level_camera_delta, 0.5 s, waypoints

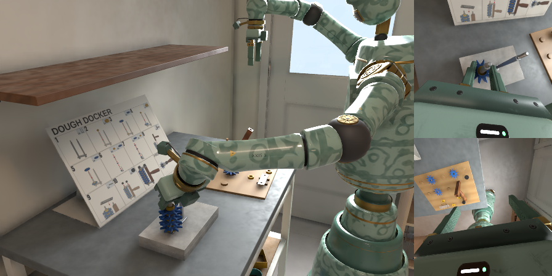R 188 191 1360, 0 100 0, 36 0 93, 110. L -95 435 701, -39 77 50, 79 0 61, 30. Base. Camera 552, 0 36 93, 100 1 0

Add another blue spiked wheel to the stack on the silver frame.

R500500500 L510484491500500500499 B500500500
